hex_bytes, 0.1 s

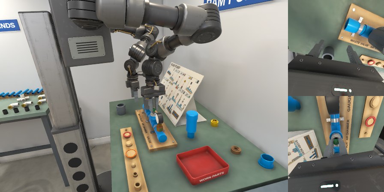R 26 367 719, 0 100 0, -93 0 -36, 18. L -84 388 925, 0 100 0, 30 0 -95, 74. Base. Camera 491, -2 38 92, 100 6 0

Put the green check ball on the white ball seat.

8017FF822800800800DE0800800800800800800536800800800
